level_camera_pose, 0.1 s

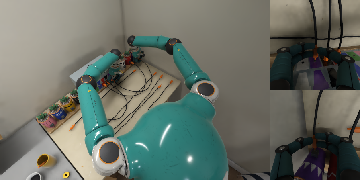R 29 738 858, 24 94 25, -58 34 -74, 5, tips 0 -13 130, 12 8 131, -12 10 131. L -170 740 620, -17 98 -11, -65 -20 -74, 5, tips 0 13 130, 12 -8 132, -12 -10 131. Base. Camera 786, -1 81 59, 100 2 0
R507684465524594525442534426005t500500500i500500500m500500500 L457685405483598489435480426005t500500500i500500500m500500500 B500500500

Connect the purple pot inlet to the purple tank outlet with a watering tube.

R506685466524594525442534426000t500516488i500487491m500486492 L456685407483598489435480426000t500483488i500514491m500515491
